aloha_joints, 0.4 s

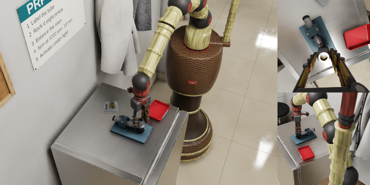R joints 24 39 20 69 0 52 -72, 680 -284 104, 0 1 -100, -75 67 1, 50. Torso joints 271. Base. Camera 1717 -182 1336, -71 -8 -70, -12 99 2
[0.415, 0.674, 0.354, 1.203, 0.005, 0.911, -1.259, 0.38, 0.271, 0.000, 0.000, 0.000]

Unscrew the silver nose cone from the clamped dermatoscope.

[0.415, 0.649, 0.348, 1.214, 0.005, 0.930, -1.260, 0.30, 0.271, 0.000, 0.000, 0.000]
